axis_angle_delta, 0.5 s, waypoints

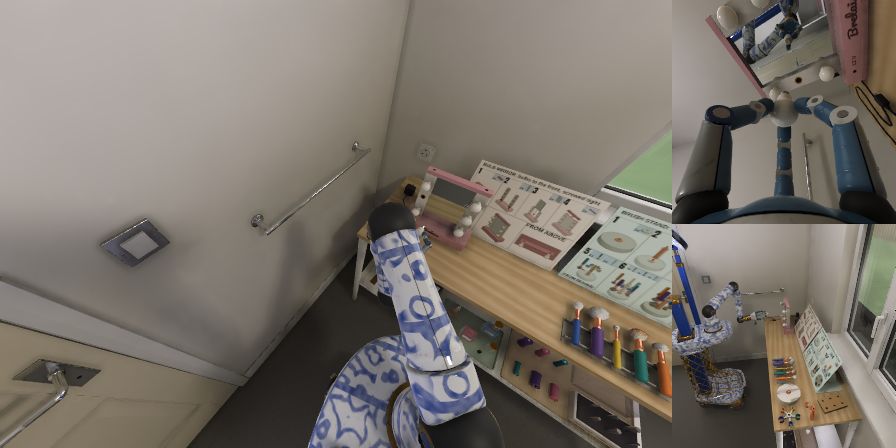R 575 91 162, 98 -16 10, 18 80 -57, 28, tips 0 -22 146, 19 11 146, -19 11 146. Base. Head 22 50. Camera 12 180 805, 60 24 -77, 38 -93 0

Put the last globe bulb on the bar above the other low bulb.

position: 12.6 2.3 -0.1; rotation: 0.11 0.93 0.36 0.3; gripper: 1.3; thumb: 0.0 1.0 -0.4; index: -1.3 -0.7 -0.6; middle: 1.3 -0.7 -0.6
